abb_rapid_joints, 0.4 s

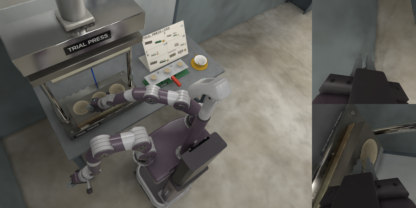R joints -46 48 27 52 2 3 -92, 541 305 972, 53 54 -65, 45 47 76, 16. L joints 75 12 53 104 0 -35 -90, 176 609 912, 19 68 -71, -18 -68 -71, 15. Torso joints 719. Base. Camera -242 417 2209, 39 -34 -85, -57 -82 7
T_ROB_R: MoveAbsJ [-45.7,48.3,26.8,52.3,1.8,3.2,-92.2], vmax, fine, tool0;
T_ROB_R: g_MoveTo 15.6;
T_ROB_L: MoveAbsJ [74.7,12.2,53.4,104.2,-0.1,-35.1,-89.6], vmax, fine, tool0;
T_ROB_L: g_MoveTo 14.8;
Set_torso [718.8];
Set_base [0.0,0.0,0.0];

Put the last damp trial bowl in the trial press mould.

T_ROB_R: MoveAbsJ [-45.8,38.2,31.5,61.1,-0.3,-0.2,-89.9], vmax, fine, tool0;
